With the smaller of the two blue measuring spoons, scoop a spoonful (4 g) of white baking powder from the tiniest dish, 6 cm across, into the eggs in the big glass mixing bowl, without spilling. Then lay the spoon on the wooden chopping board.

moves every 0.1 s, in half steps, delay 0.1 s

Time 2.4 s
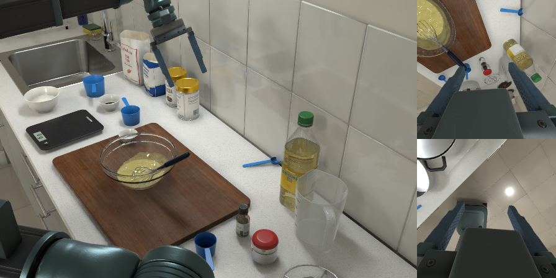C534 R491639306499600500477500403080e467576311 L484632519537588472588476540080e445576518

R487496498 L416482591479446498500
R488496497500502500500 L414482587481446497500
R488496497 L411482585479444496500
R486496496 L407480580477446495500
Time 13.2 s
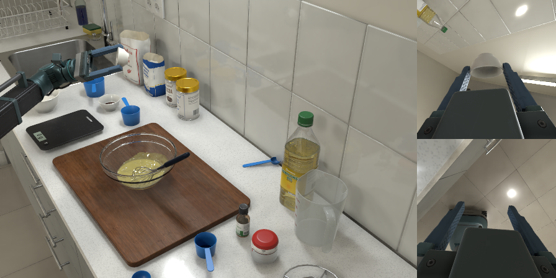C534 R486716305499600500477500403080e462653310 L437632556592466481496443582059e373653545

L497490498503498495500
L499500497507498500500
L498508499512496503500
L498516499520494506500
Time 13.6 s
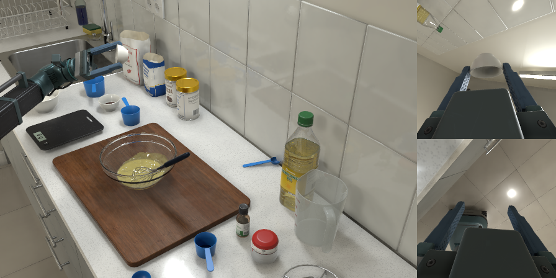C534 R486716305499600500477500403080e462653310 L437632556592466481493438578059e373653545

L498524499526492508500
L499532497533492512500
L498540496537492512500
L497546498540492516500
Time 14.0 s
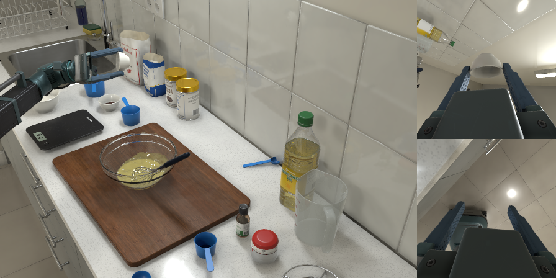C534 R486716305499600500477500403080e462653310 L438639556595477479494421561059e371653545

L498550499540494516500
L498552499538496518500
L498554499537498520500
L499558497539498521500
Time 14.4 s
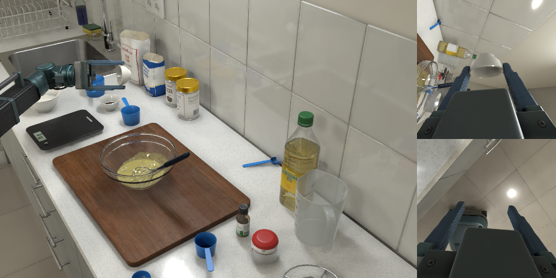C534 R486716305499600500477500403080e462653310 L437651556598496479504406535059e370653546

L499558497539500521500
L497558498538502522500
L497560498536504521500
L498554499535506520500
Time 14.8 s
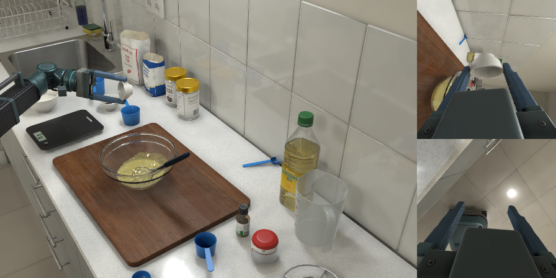C534 R486716305499600500477500403080e462653310 L437663556597514479517402510059e370653545

L498546499530506517500
L498536499522504514500
L497528498516504513500
L497526498506500513500
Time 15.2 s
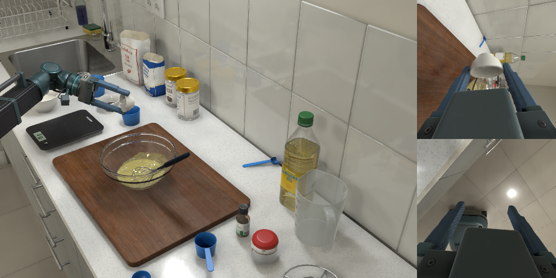C534 R486716305499600500477500403080e462653310 L437673556593531480530405489059e373653545

L498528499495496516500
L498534499483492522500
L496540499475486527500
L497536498465480527500
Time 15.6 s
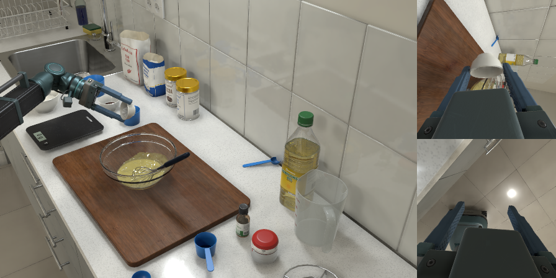C534 R486716305499600500477500403080e462653310 L437681556588544481545411501059e375653544

L498528499455474525500
L498522499451472523500
L497516498451470520500
L497512498452468519500
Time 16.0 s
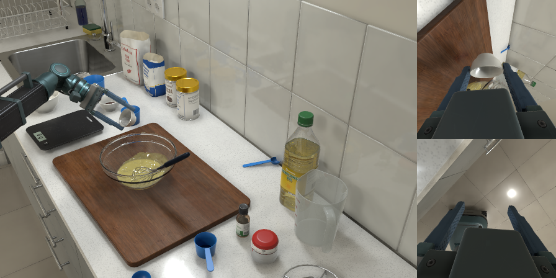C534 R486716305499600500477500403080e462653310 L437687556583553482555428541059e377653544

L498510499452466519500
L498510499453466517500
L498512499452466519500
L498516499454464520500
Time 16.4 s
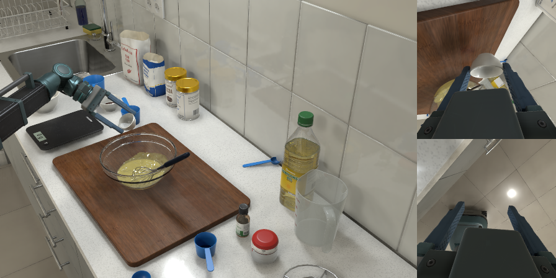C534 R486716305499600500477500403080e462653310 L437690556579558483548457576059e379653544

L498518499457464522500
L497520498461466522500
L496520499467470521500
L496518499476476518500
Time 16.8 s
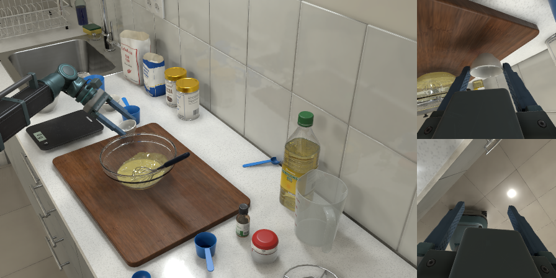C534 R486716305499600500477500403080e462653310 L437694556574565484532486594059e381653543

L498516499485484516500
L498516499493490514500
L496514499497494512500
L497510498501496510500
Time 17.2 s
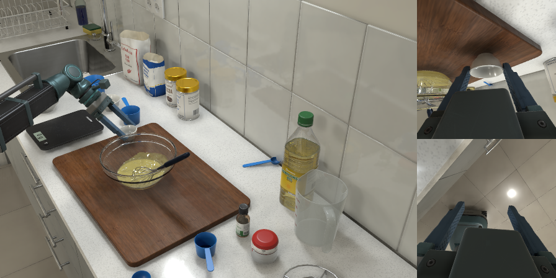C534 R486716305499600500477500403080e462653310 L437699556568572485522499597059e385653543

L498510499502498508500
L498508499502500508500
L498504499501500506521
hold
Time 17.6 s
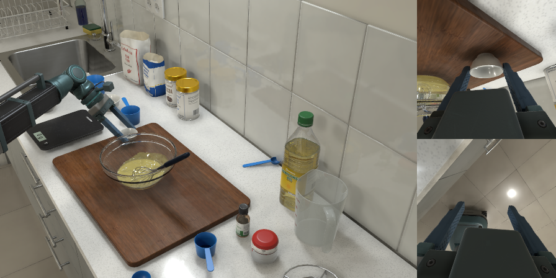C534 R486716305499600500477500403080e462653310 L436702556563576487521500598059e387653542

L497498498
hold
hold
hold
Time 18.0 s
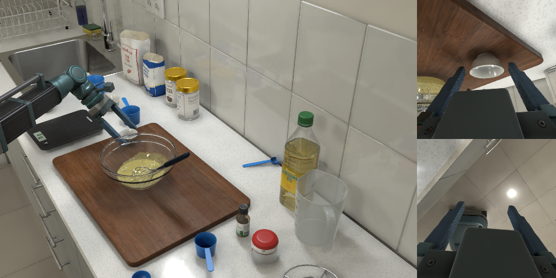C534 R486716305499600500477500403080e462653310 L436702556563577487521500598080e387653542

hold
hold
R498494499 L498494499
R498482499e497486501 L498482499e501486503
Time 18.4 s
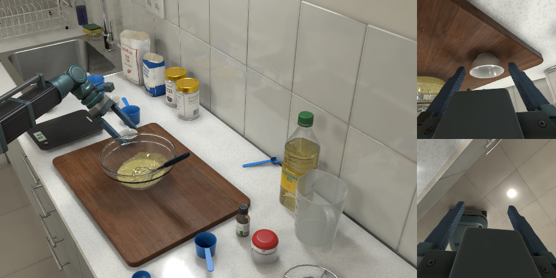C534 R486716305499600500477500403080e462653310 L436701556563577487521500598080e387653542

R498468499e497470501 L498466499e501470503
R498458499e497460501 L498456499e501460503
R498460499e497462501 L498458499e501462503
R498472499e497474501 L498472499e501474503
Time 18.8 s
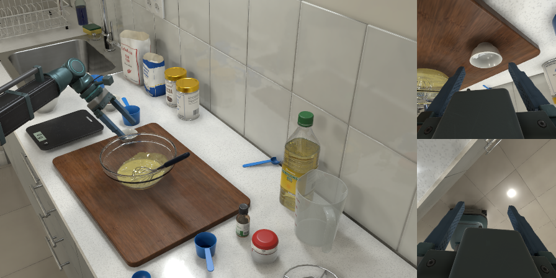C534 R486709305499600500477500403080e462648310 L436695556563577487521500598080e387648542

hold
hold
hold
hold
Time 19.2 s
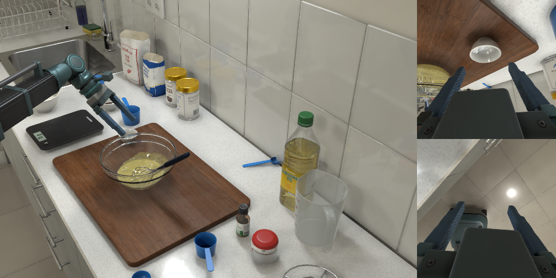C534 R486707305499600500477500403080e462645310 L436693556563577487521500598080e387645542

L517498499499498502500
L542500499498496503500
R498498499 L567502496498492503500
L587502495497488505500
L606504491497486505500
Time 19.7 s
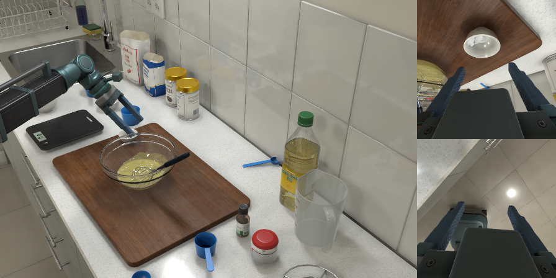C534 R486707305499600500477500403080e462645310 L448694556561578488516502599080e400645541

L619504487499486504474
L623502480501486503500
L624500476501486503460
L622500470502486501460
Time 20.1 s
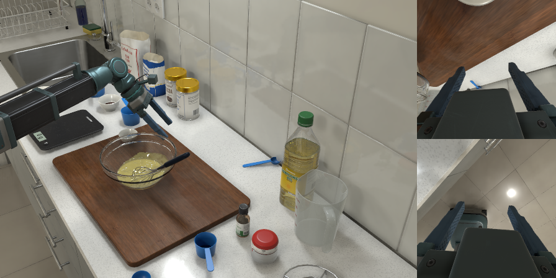C534 R486707305499600500477500403080e462645310 L474695553559580494506503600067e425645536

L620496466503486499468
L617494460504488498500
L616492454502488497500
L615490449502488494500
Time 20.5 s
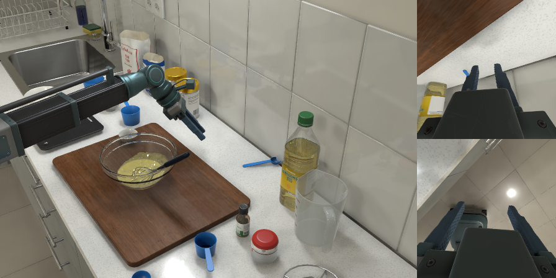C534 R486707305499600500477500403080e462645310 L501695545559581501496501600028e449645526

L610488445502490494500
L597488447502492494500
L582486451502494494500
L562488460502496494500
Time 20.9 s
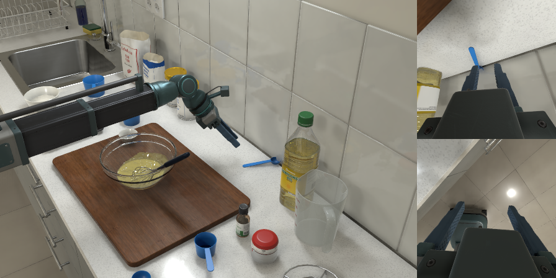C534 R486707305499600500477500403080e462645310 L525694534562578507488501599028e467645514

L541490470501496496500
L520492484
L504494493501500498500
L498494499
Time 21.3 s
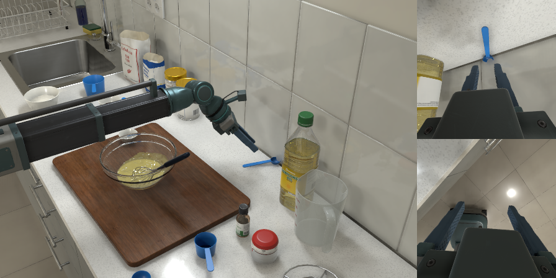C534 R486708305499600500477500403080e462645310 L533693528563577508486501599028e472645510

hold
hold
hold
L498496503
L500496507
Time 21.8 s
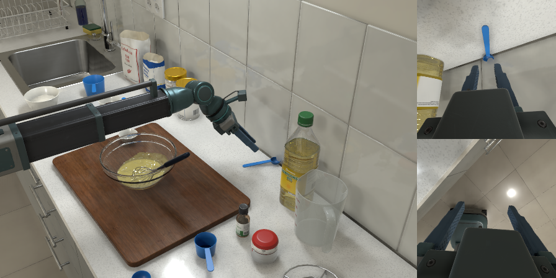C534 R486707305499600500477500403080e462645310 L533693529564577509486500599028e472645510

L498496506
hold
hold
hold
hold
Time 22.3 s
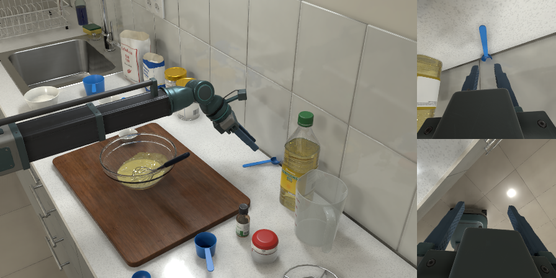C534 R486707305499600500477500403080e462645310 L533693530564577509486500599028e472645511

R498498499
R498508499e498510499 L498506499e501510498
R498524499e498528499 L498522499e501528498
R498540499e498540499 L498538499e503540499
R498548499e497544501 L498546499e506544499
R498550499e497544501 L498546499e504544501
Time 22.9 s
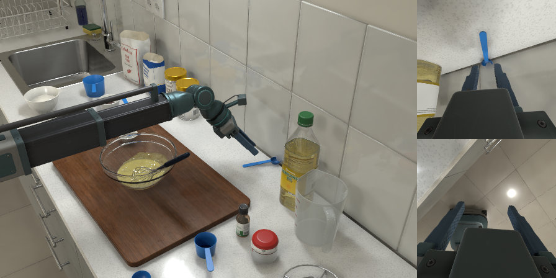C534 R486714305499600500477500403080e462652310 L533700530563577509486500599028e472652511

R498544499e497544501 L498540499e501544498
R497530501e497534501 L498526499e497534498
Le498514499
R497498498
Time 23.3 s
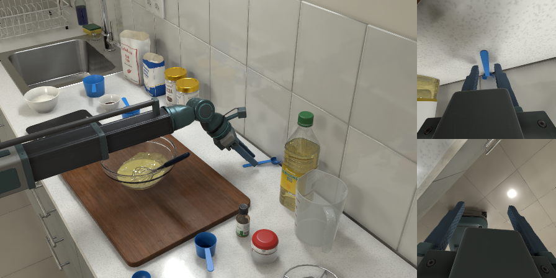C534 R486722305499600500477500403080e462659310 L533708529564577509486500599028e472659511

hold
R498498499
hold
hold
R498500499 L498498499
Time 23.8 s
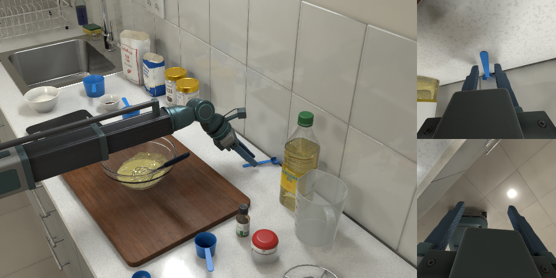C534 R486722305499600500477500403080e462659310 L533707530564577509486500599028e472659511

R498502499 L498500499
R498502499 L498500499
R498502499 L498502499
R498504499 L496504499
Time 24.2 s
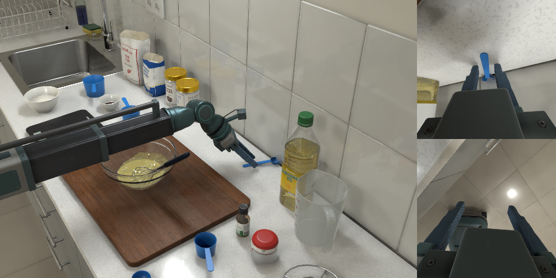C534 R486723305499600500477500403080e462660310 L533708530564577509486500599028e472660511

R498506499 L497504498
R498506499 L498504499
R498506499 L498504499
R498496499e500498500 L498496499e500498500
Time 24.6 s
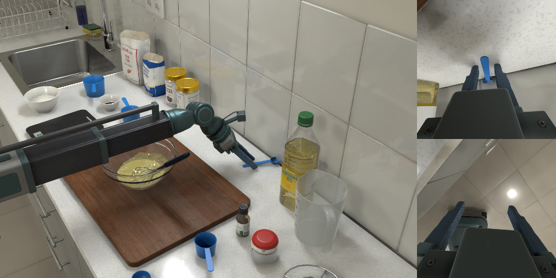C534 R486724305499600500477500403080e462661310 L533710529564576509486500599028e472661511

hold
hold
hold
hold
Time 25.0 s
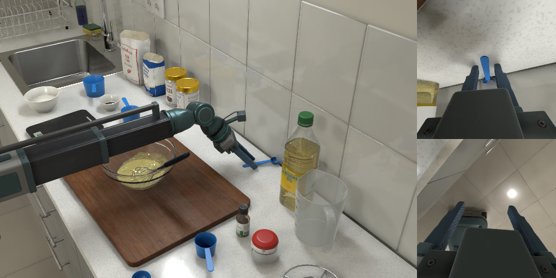C534 R486724305499600500477500403080e462661310 L533710529564577509487500599028e472661511

L497496501500500500472
hold
hold
L498496499
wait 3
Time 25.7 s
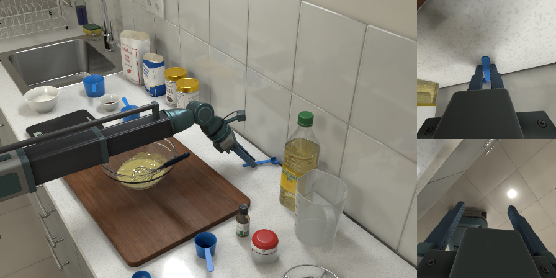C534 R486724305499600500477500403080e462661310 L533710530564577508487500599012e472661511

hold
L497496498
L493494496
L488494492501500498500
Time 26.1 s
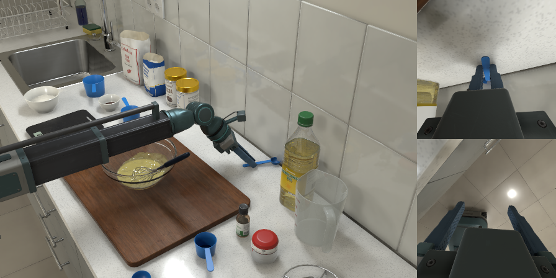C534 R486724305499600500477500403080e462661310 L532710529564577509486500599012e471661510

L483494489
L480494487
L481496490
L486498493499500502500
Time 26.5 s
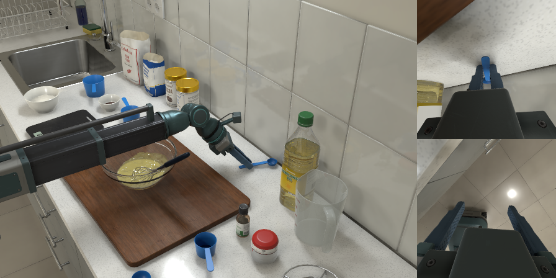C534 R486724305499600500477500403080e462661310 L529709527564576509486500599012e467661508

hold
L497496498
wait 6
R498496499 L500494500
R498488499e502492501 L500486500e502492501
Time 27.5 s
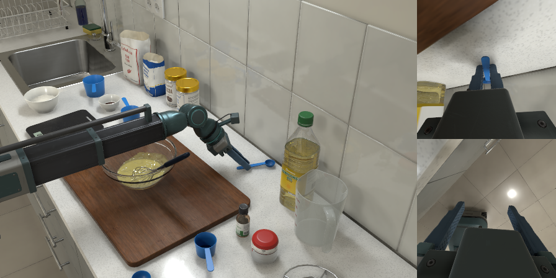C534 R486724305499600500477500403080e462661310 L528710526564577509486500599012e467661508

R498474499e502478501 L498474499e500478500
R497460501e502464501 L496458499e498464499
R497448501e502458501 L496446499e496458499
R498440499e502456501 L498438499e492456497
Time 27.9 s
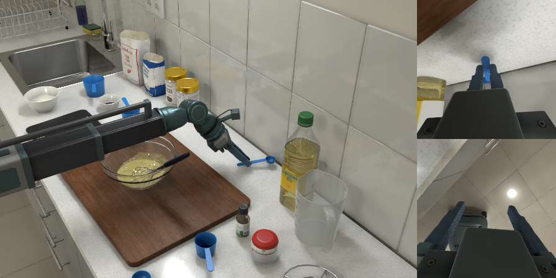C534 R486718305499600500477500403080e462654310 L528704527564577509486500599012e467654508

R498440499e503456499 L498440499e494456498
R498440499e501456498 L498442499e497456501
R498440499e500458500 L498444499e498458499
R498440499e500456500 L498444499e500456500
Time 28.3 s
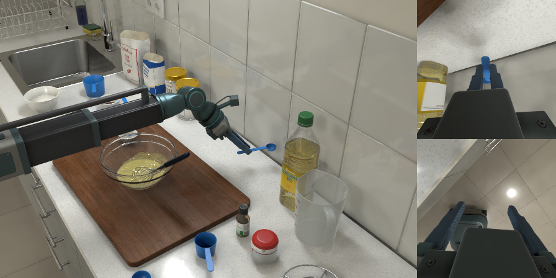C534 R486708305499600500477500403080e462644310 L528693527565575509486500599012e466644508

R498440499e500456500 L498444499e500456500
R498440499e500456500 L498444499e500456500
R498442499e500456500 L498448499e500456500
R498450499e500456500 L498456499e506456502
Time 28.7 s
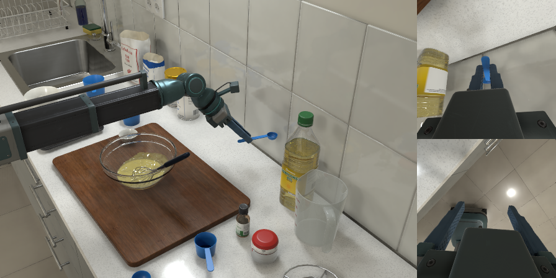C534 R486698305499600500477500403080e462634310 L528683527565575509486500599012e466634508

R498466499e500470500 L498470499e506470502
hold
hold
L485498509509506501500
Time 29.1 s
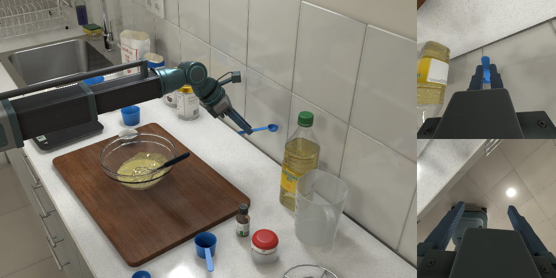C534 R486693305499600500477500403080e462630310 L528678527564577509486500599012e467630508

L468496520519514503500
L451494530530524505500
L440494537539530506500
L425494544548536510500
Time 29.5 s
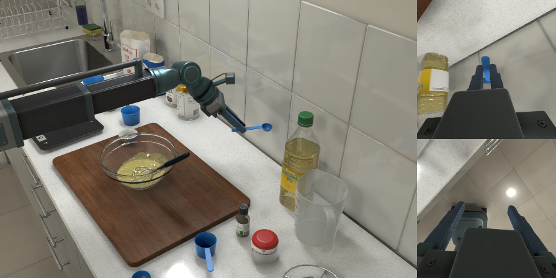C534 R486693305499600500477500403080e462630310 L521678532563577513500483598012e459630510

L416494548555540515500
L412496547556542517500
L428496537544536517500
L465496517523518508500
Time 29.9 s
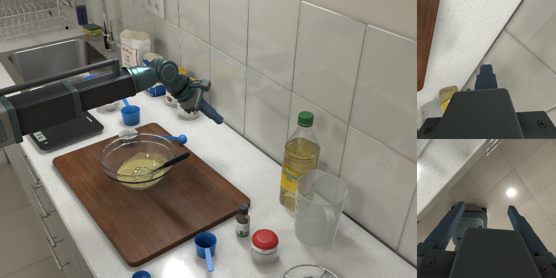C534 R486693305499600500477500403080e462630310 L503678542560576524532449580000e445630512

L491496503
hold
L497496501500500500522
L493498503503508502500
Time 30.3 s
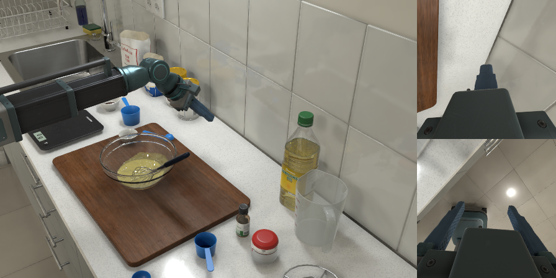C534 R486693305499600500477500403080e462630310 L501678543560576526537445575000e444630511

L486502507509516508500
L476506515516528513500
L468508520521540516500
L462510525524550518500
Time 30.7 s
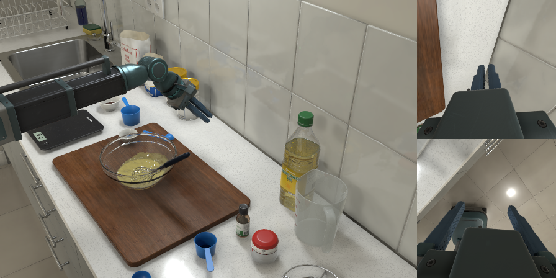C534 R486693305499600500477500403080e462630310 L498679546558578523552442563020e441630516

L457510529527560520500
L452510529530566520500
L452508526530568517500
L453506524529568514500
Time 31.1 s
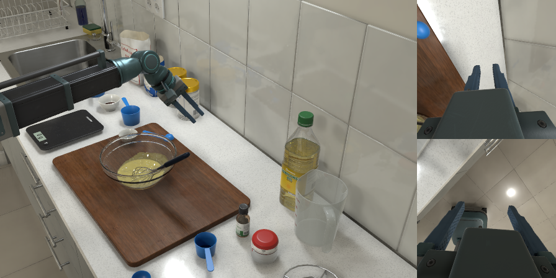C534 R486693305499600500477500403080e462630310 L488682552555582513580443519022e435630527

L453504524528570511500
L454502523528570509500
L452500521527570503500
L451496520526572500500
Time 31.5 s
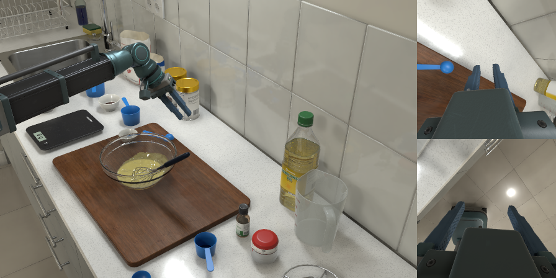C534 R486693305499600500477500403080e462630310 L479684557553585502580451464022e428630538

L452496519527570499500
L455494518528570494500
L454492515527570491500
L453490517528570490500
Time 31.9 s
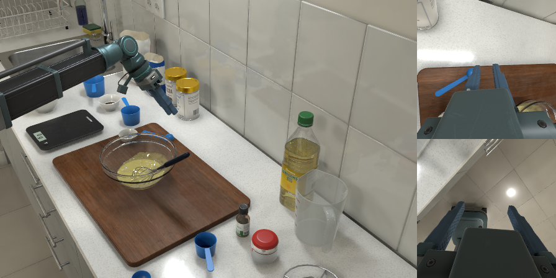C534 R486693305499600500477500403080e462630310 L469683562554584490546461420022e420630549

L454488515529568485500
L452486514528568483500
L452486514529568481500
L456486512528562480500
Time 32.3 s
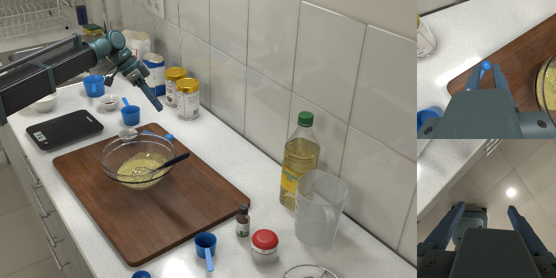C534 R486693305499600500477500403080e462630310 L459681565555581479495478403022e411630558

L461486508525552480500
L470486506520542484500
L478488505515530488500
L486492503508518491500
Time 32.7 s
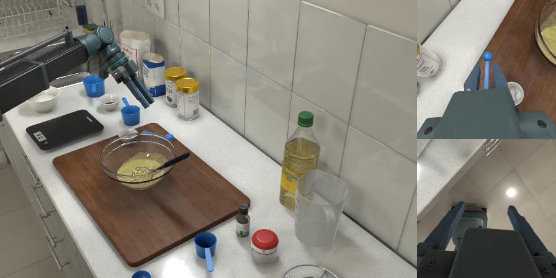C534 R486693305499600500477500403080e462630310 L452679567557577471458497409022e405630563

L493494500
hold
hold
hold
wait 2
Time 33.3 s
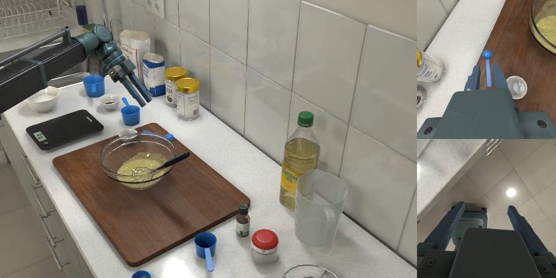C534 R486693305499600500477500403080e462630310 L450678568557576470454500411022e404630564

L498498496
hold
L497498498500500500500
hold
L498496499
R498504499 L498502499
R498516499e500518500 L498514499e500518500
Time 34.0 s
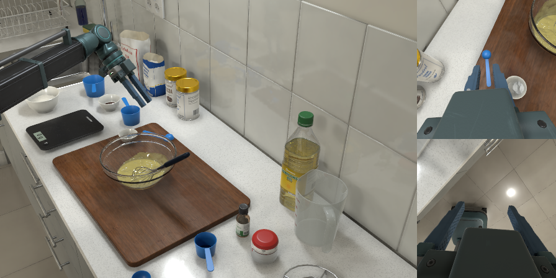C534 R486693305499600500477500403080e462631310 L450679568557577470454500411022e404631564

R498532499e500532500 L498530499e501532498
R498544499e500542500 L498544499e502542497
R498554499e500544500 L498554499e505544496
R497554498e500544500 L497552498e505544496
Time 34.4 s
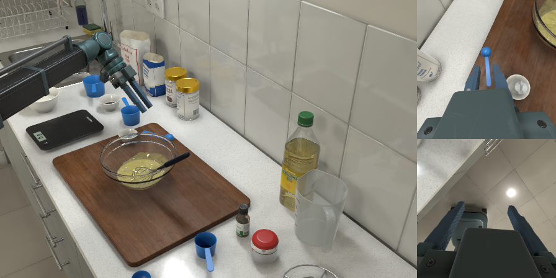C534 R486699305499600500477500403080e462637310 L450685568557577470454500411022e404637564

R497554498e500544500 L497548498e502544497
R498554499e500544500 L498546499e501544498
R498552499e500544500 L498546499e501544498
R498550499e500544500 L498542499e498544499
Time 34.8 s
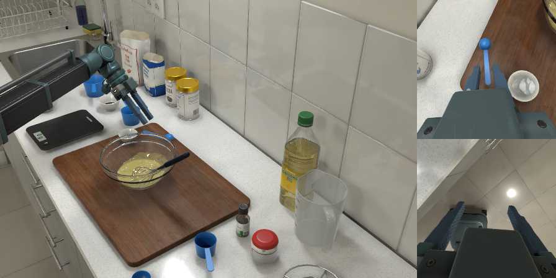C534 R486711305499600500477500403080e462649310 L450697568556578471454500411022e405649564

R498540499e500542500 L497532498e494542501
R498522499e500524500 L497516498e496524499
hold
hold
